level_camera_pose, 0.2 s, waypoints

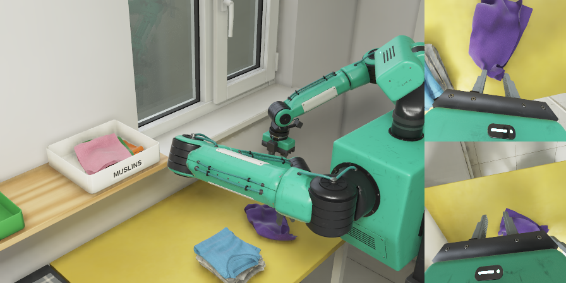R 229 1001 1596, 0 100 0, 72 1 -69, 36. L 235 1053 1354, -8 98 18, 93 1 37, 38. Base. Camera 1907, 0 49 87, 100 0 0
R557750649500600500572501431036 L559763589492598518593501537038 B500500500

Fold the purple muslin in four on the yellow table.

R557755642500600500555500416036 L560760589495599511594501534038
